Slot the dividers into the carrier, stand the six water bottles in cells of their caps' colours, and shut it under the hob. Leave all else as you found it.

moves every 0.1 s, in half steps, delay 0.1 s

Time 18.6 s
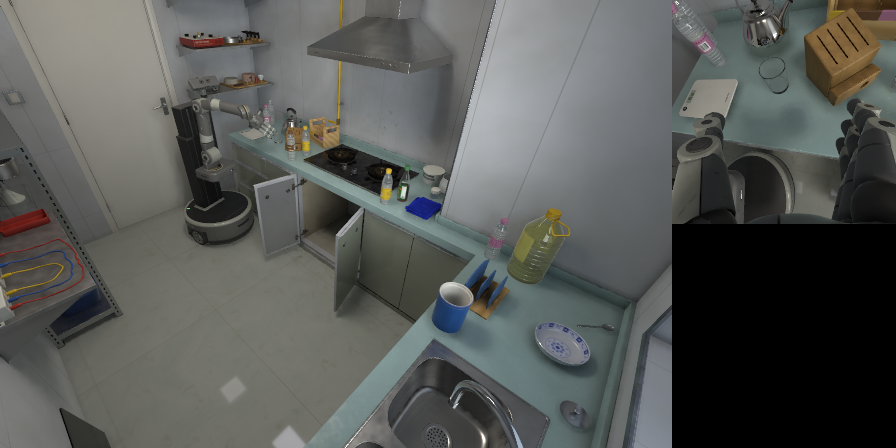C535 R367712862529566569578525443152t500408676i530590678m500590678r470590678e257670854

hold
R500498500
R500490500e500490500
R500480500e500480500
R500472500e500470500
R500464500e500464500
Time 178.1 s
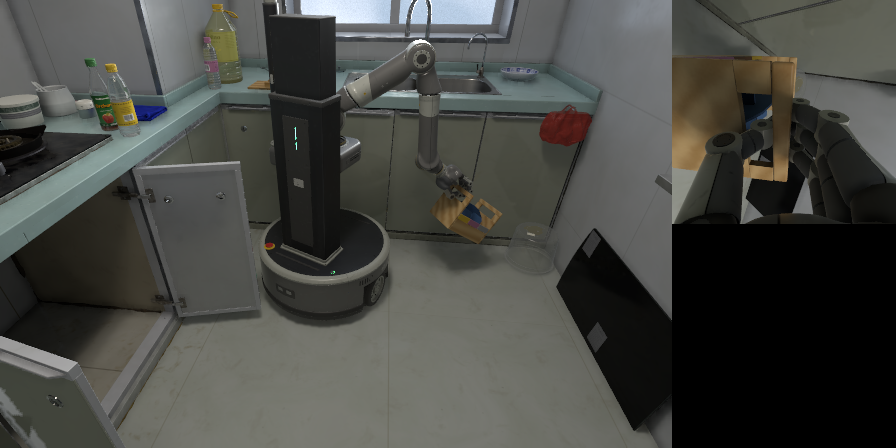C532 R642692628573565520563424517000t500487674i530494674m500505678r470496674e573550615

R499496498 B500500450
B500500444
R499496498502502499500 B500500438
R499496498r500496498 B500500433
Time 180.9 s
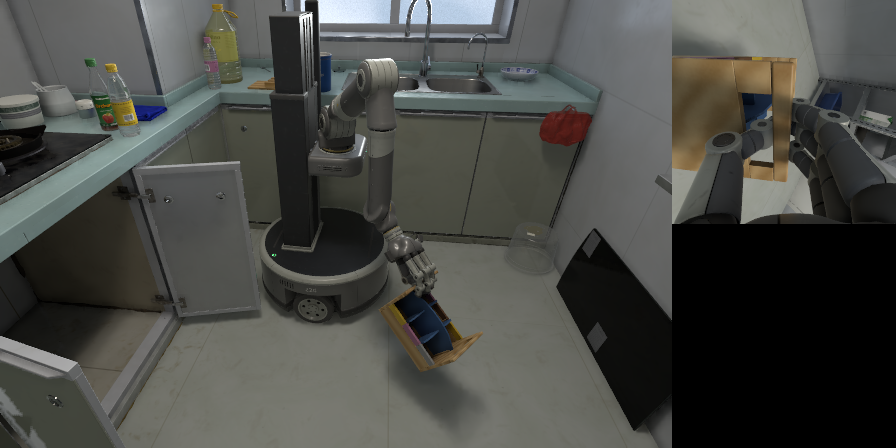C532 R565692474548564440540424450000t500487674i530494674m500505678r470496673e527550532

B514500479
R497494500 B518500474
B521499470
B524499465
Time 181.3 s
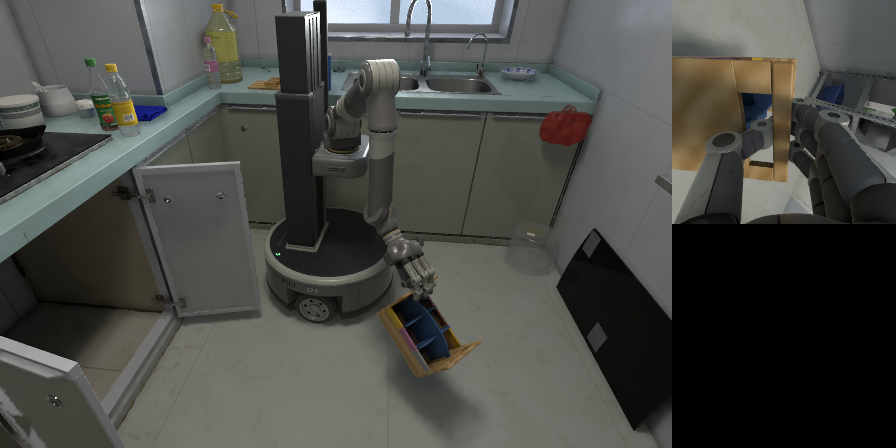C532 R562692467544564437537424447000t500487674i530494674m500505678r470496673e528550527

B526499462
B529499458
B532499453
R498498501 B535498448
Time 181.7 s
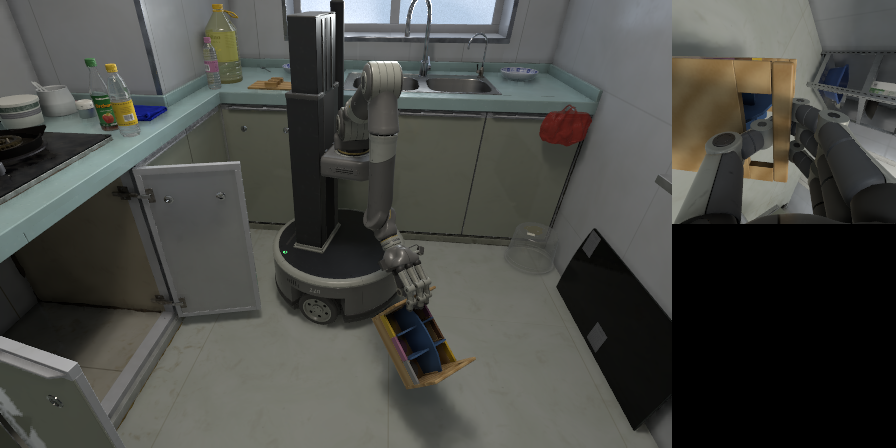C532 R556692457536564433531424443000t500487674i530494674m500505678r470496673e529550521

B538498444
R497496500 B540498442
B542498440
B544497435
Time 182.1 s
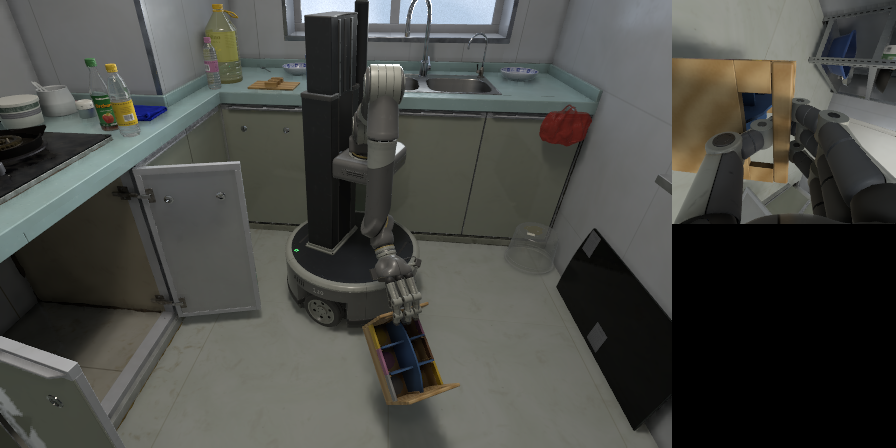C532 R544692443524564428521424439000t500487674i530494674m500505678r470495673e529550511

B547497432
B548497430
B550496428
Ri500498499 B552496425
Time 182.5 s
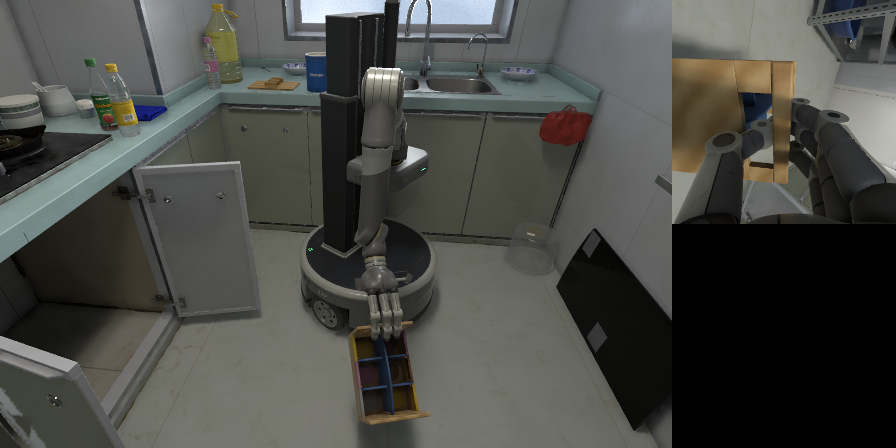C532 R525692427506564424505424436000t500487674i530494674m500505678r470495673e525550495

B553496424
B554496422
B555495420
B556495419
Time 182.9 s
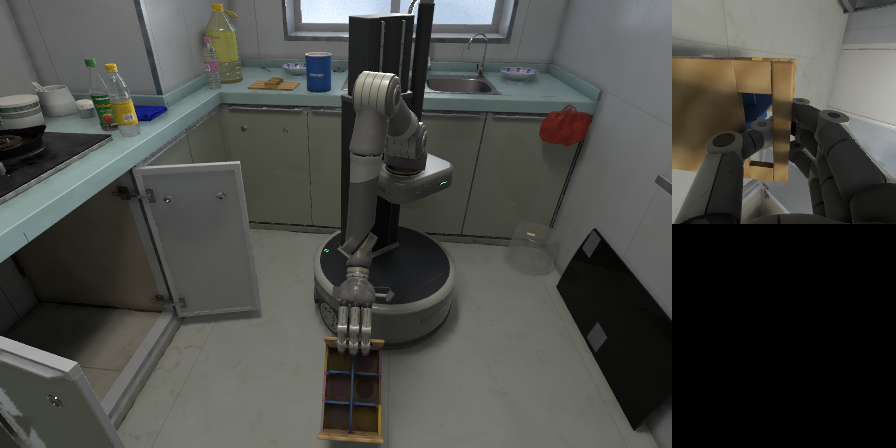C532 R505692417490564424492424436000t500488674i530494674m500505678r470496673e521550485

B556495420
B556495420
B557495418
B557495418
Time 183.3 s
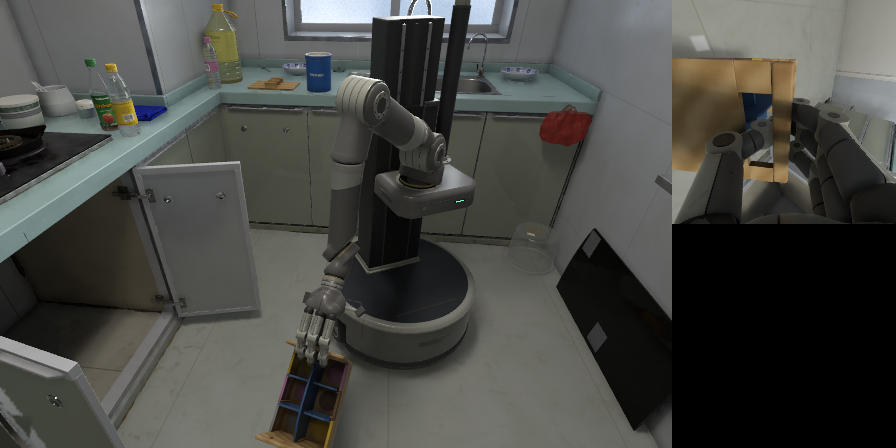C532 R475692410468564430473424441000t500488674i530494674m500505678r470496673e508550469

B557495418
R500496503t500521488 B557495419
Ri500499499 B556495420
B555495420
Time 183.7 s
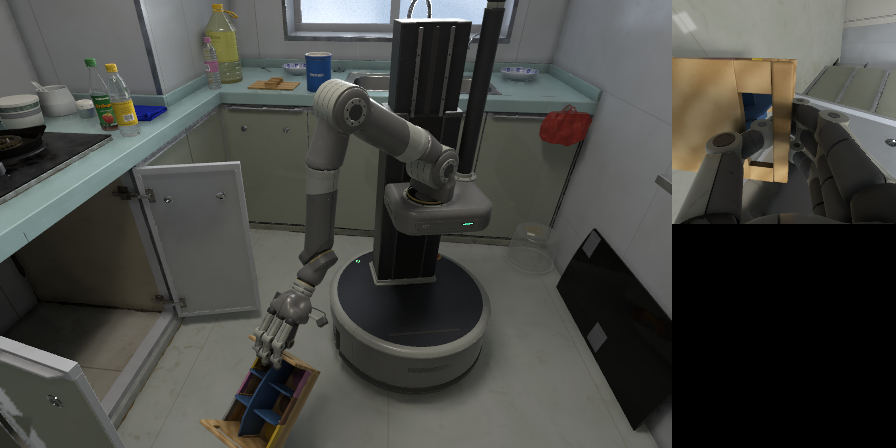C532 R447692412451564441459424450000t500488674i530494674m500505678r470496673e495550460

B554495422
B553495424
B552495426
B551496429
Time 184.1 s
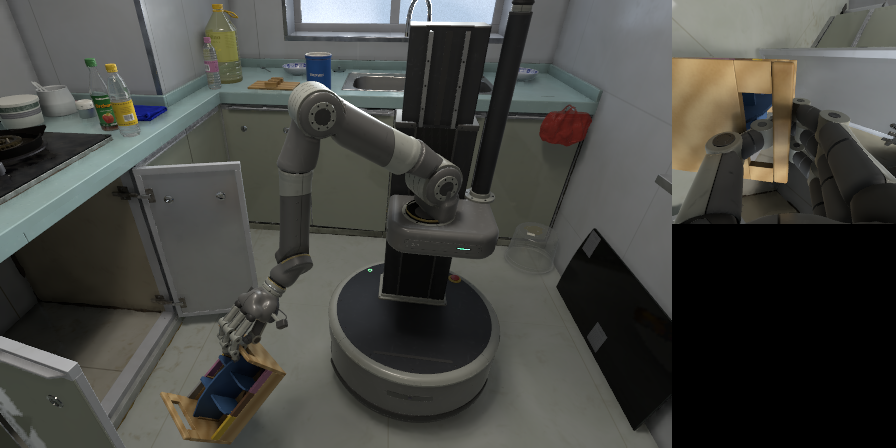C532 R422692421438564455448424462000t500488674i530494674m500505678r470496673e481550456

B549496433
R502496499r500498500 B547496434
B546497437
Rr500498499 B544497442
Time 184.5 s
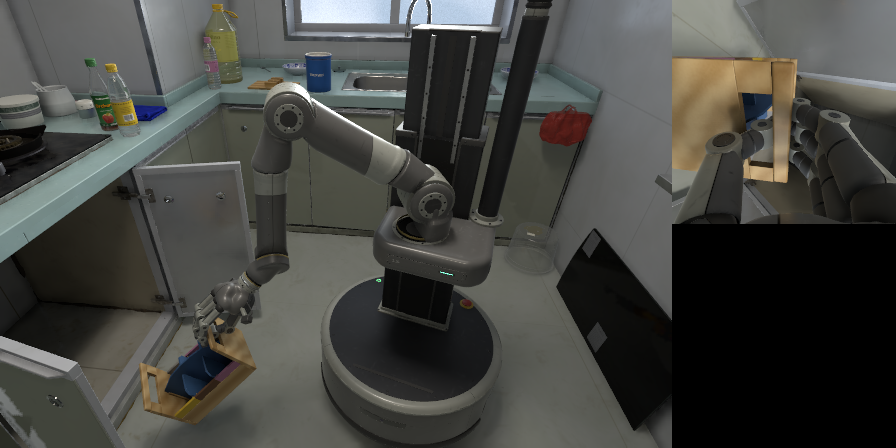C532 R402692434430564470441424475000t500488674i530494674m500505678r470496674e467550454

Ri500499500 B541497444
B538497448
B536498452
B534498457
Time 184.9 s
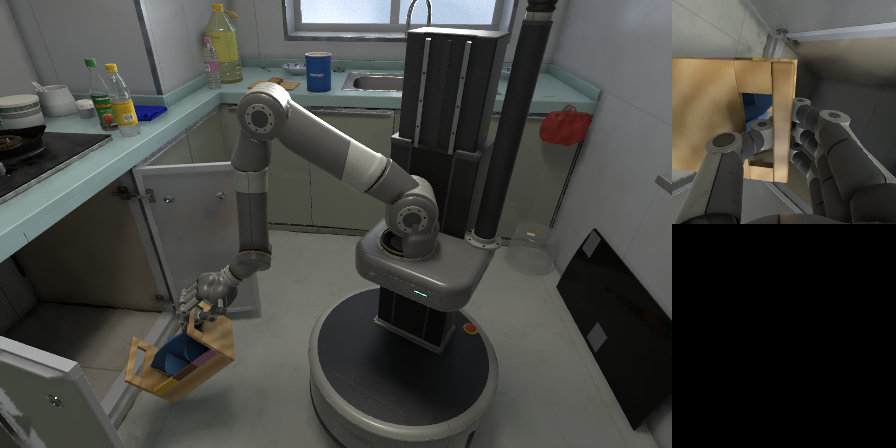C532 R390692446426565483437424485000t500488674i530495675m500505678r470496674e459550455

Ri500498499 B531498460
R502496499 B528499464
B525499469
B522499472
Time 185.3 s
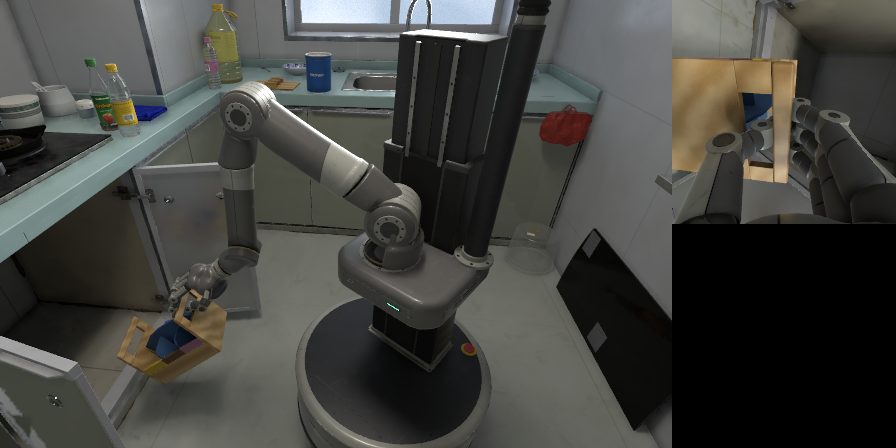C532 R380692458424565494436424495000t500488674i530495675m500505678r470495674e450550457

B520499476
B517500481
B513500485
R500496497 B509500487
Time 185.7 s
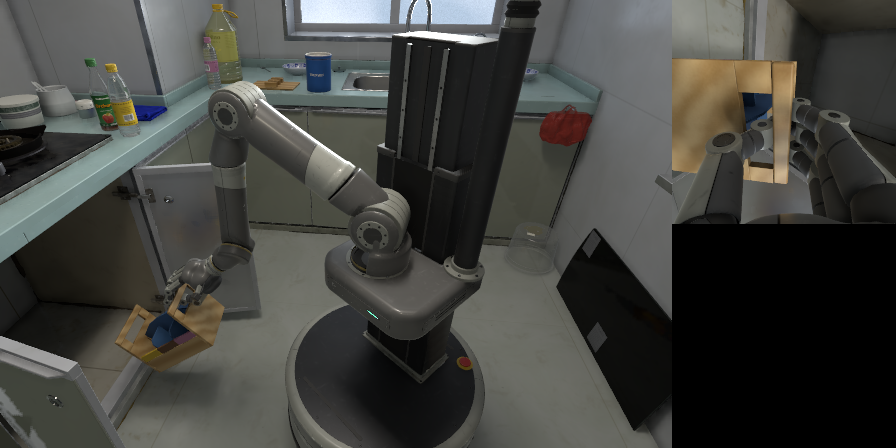C532 R375692465424565500435424500000t500488674i530495675m500505678r470495674e444550458

B507500489
B504500493
hold
hold
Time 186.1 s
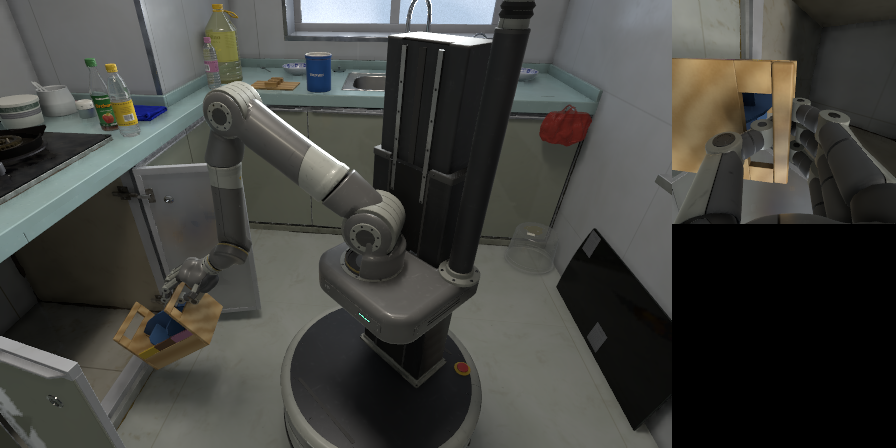C532 R373692467424565502436424502000t500488674i530495675m500505678r470495674e442550458

hold
hold
R502500499 B500500500
R502510499e502510499
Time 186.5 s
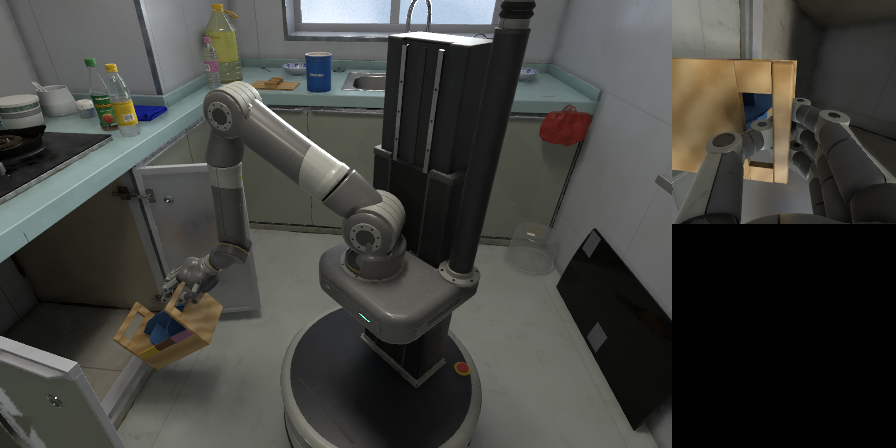C532 R373692468424564503436424502000t500488674i530495675m500505678r470495674e442550459

R500524500e504526499
R501538502e503540500
R501546502e498548501
R502550499e497550502
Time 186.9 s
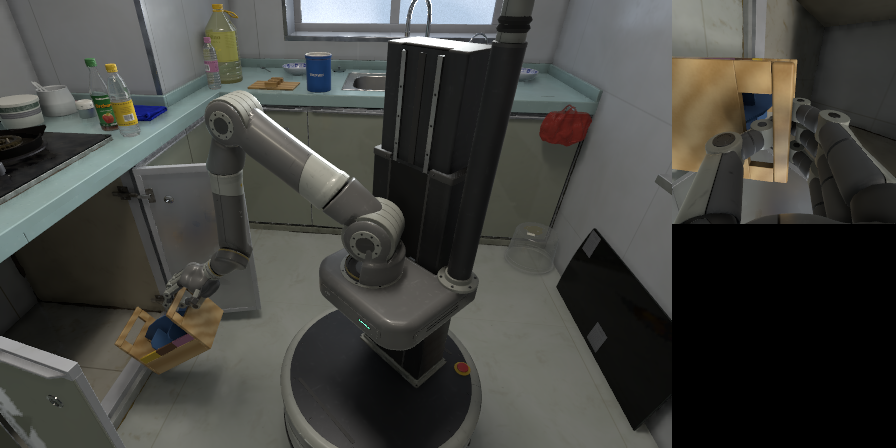C532 R373700468424565502436424502000t500488674i530495675m500505678r470495674e442560459

R502546499e498546501
R503540500e500542500
R503536500e502538499
R502536499e503536500
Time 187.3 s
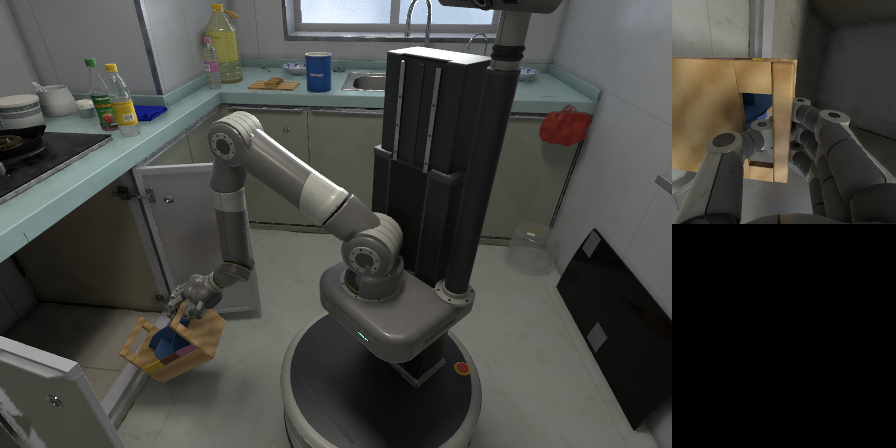C532 R373710467424564502436423502000t500488674i530495675m500505678r470496674e441568459

R500530500e506530498
R500514500e510518497
Re506504498
hold
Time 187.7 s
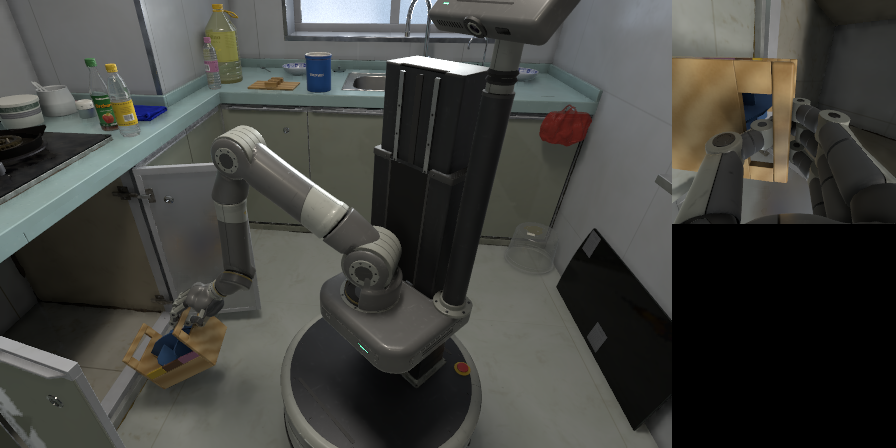C532 R373717467424565502436424502000t500488674i530495675m500505678r470496674e443575458

hold
hold
hold
R482490486500502503500
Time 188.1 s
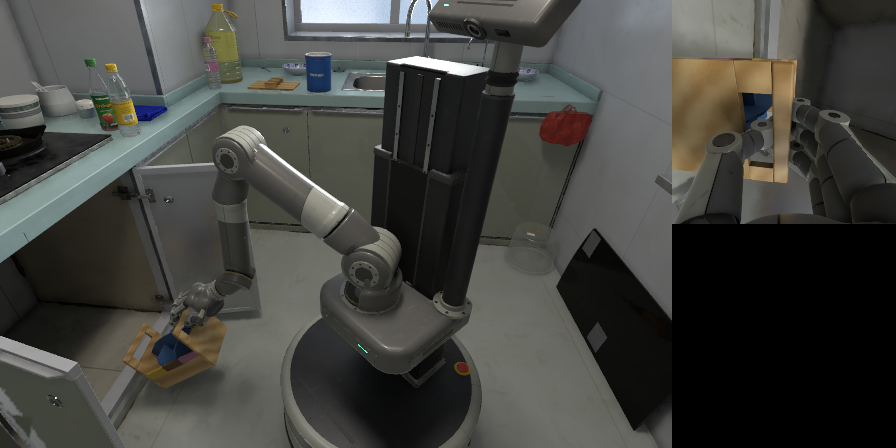C532 R373717467424564502436424502000t500488674i530495675m500505678r470496674e442575458

R459482471500506503500
R436470454501508502500
R418462445500510500500
R405458440498510497500
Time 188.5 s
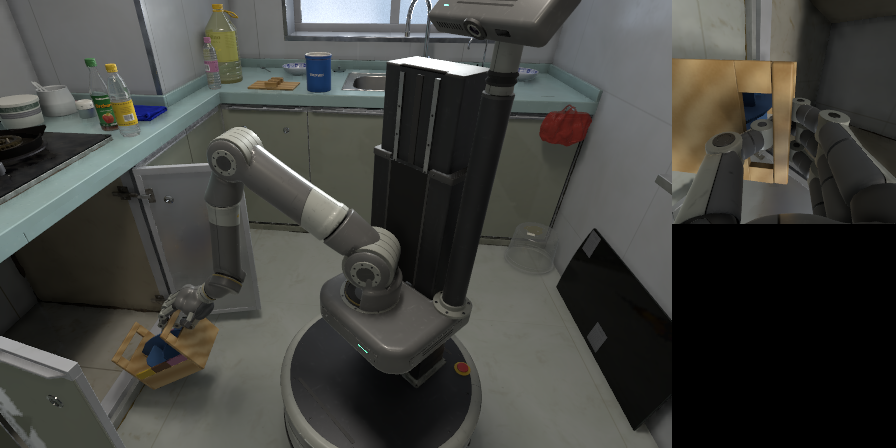C532 R362713460423564506436423505000t500488674i530495675m500505678r470495674e440572447

R400458444498508494500
R402458450498506491500
R411464461497504490500
R437490475499502493500
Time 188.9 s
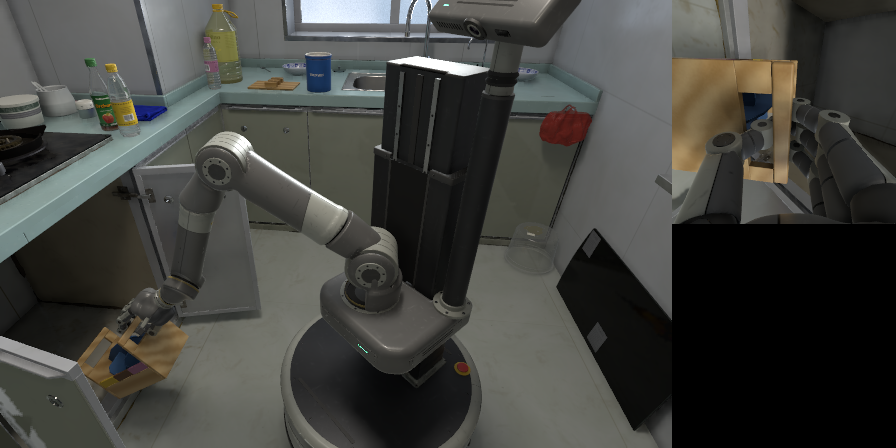C532 R340705448428569509432427510000t500488674i530495675m500505678r470495674e439572435

R464516490500500497500
R486516498t500521489
hold
hold
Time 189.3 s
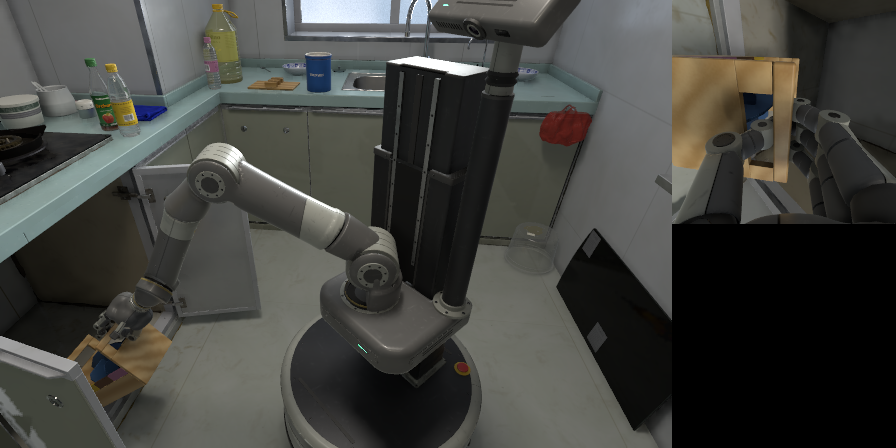C532 R333707446430571509430429511000t500488674i530495675m500505679r470496674e436576433

hold
R502498499
hold
R490500503
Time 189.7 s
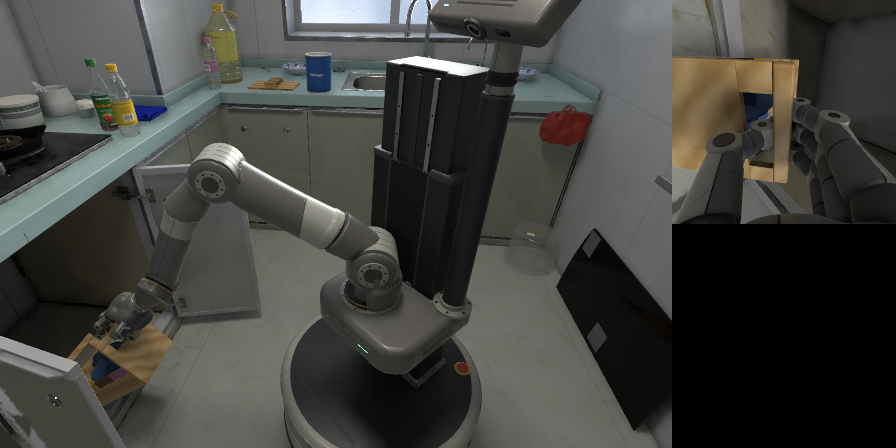C532 R333707446430570509430429511000t500488674i530495675m500505679r470496674e436576433

R470508504501500504500
R448518505502500509500
R429524507503500513500
R421528509502500516500
